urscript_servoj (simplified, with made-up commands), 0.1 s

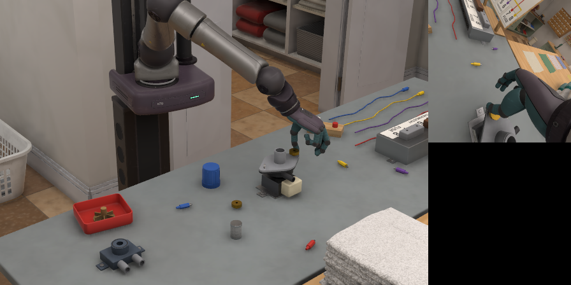R joints 17 51 46 86 -15 27 -37, 605 220 100, -1 0 -100, 54 84 0, 41, tips 25 16 125, 24 73 125, 6 72 125, -10 40 66, -22 39 60. Torso joints 728. Base. Camera 2046 -821 1014, -79 41 -45, 46 89 0
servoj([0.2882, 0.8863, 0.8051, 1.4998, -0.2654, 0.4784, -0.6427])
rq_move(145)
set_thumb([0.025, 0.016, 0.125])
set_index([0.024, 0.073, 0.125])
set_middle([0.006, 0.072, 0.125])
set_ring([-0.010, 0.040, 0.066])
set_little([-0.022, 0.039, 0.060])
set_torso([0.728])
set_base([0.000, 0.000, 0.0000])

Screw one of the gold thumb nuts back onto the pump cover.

servoj([0.3029, 0.9101, 0.8134, 1.4612, -0.2697, 0.5024, -0.6736])
rq_move(176)
set_thumb([0.016, 0.027, 0.124])
set_little([-0.021, 0.039, 0.059])
